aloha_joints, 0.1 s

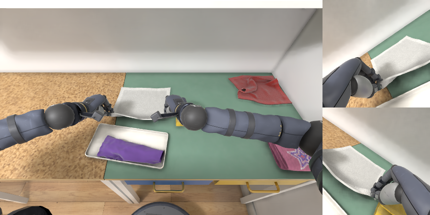R joints 61 29 -87 114 -164 68 -97, 506 16 881, 16 21 -96, 95 22 21, 0, tips 14 42 125, 19 50 125, 4 52 126, -13 47 122, -28 49 109. L joints 35 73 -61 125 22 -44 72, 488 255 880, 20 -18 -96, -98 6 -21, 0, tips 15 -42 124, 24 -53 126, 4 -45 124, -13 -47 122, -28 -49 109. Torso joints 698. Base. Head 5 52. Camera 125 7 1403, 61 5 -79, 9 -100 0
[0.616, 1.270, -1.065, 2.186, 0.383, -0.767, 1.254, 0.00, 0.015, -0.042, 0.124, 0.024, -0.053, 0.126, 0.004, -0.045, 0.124, -0.013, -0.047, 0.122, -0.028, -0.049, 0.109, 1.063, 0.513, -1.523, 1.996, -2.867, 1.190, -1.686, 0.00, 0.014, 0.042, 0.125, 0.019, 0.050, 0.125, 0.004, 0.052, 0.126, -0.013, 0.047, 0.122, -0.028, 0.049, 0.109, 0.698, 0.000, 0.000, 0.000, 0.086, 0.906]

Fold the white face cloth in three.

[0.636, 1.259, -1.070, 2.170, 0.422, -0.776, 1.224, 0.00, 0.017, -0.062, 0.115, 0.020, -0.038, 0.120, 0.005, -0.043, 0.123, -0.013, -0.048, 0.122, -0.028, -0.049, 0.109, 1.073, 0.507, -1.520, 1.979, -2.839, 1.185, -1.698, 0.00, 0.018, 0.064, 0.115, 0.019, 0.037, 0.120, 0.005, 0.046, 0.123, -0.013, 0.048, 0.122, -0.028, 0.049, 0.109, 0.698, 0.000, 0.000, 0.000, 0.085, 0.906]
